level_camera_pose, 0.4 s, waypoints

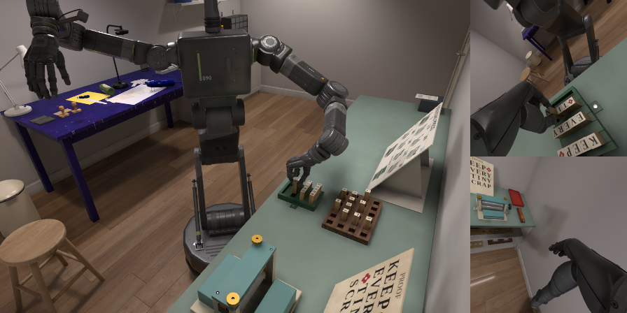R -500 243 798, 0 100 0, 13 0 -99, 96, tips 15 -12 123, 21 106 124, 4 106 125, -13 107 122, -28 104 102. L 203 644 865, -8 99 -9, 83 1 -56, 3, tips 15 -35 124, 16 -61 125, 7 -45 63, -10 -43 56, -22 -41 51. Base. Camera 722, -2 52 85, 100 3 0
R375561449500600500513500401096t500500500i500500500m500500500r500500500l500500500 L551661466492599491583501444003t500500500i500500500m500500500r500500500l500500500 B500500500

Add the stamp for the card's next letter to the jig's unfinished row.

L551664466493599490583500444000t501489496i502511496l501501500 B500500499
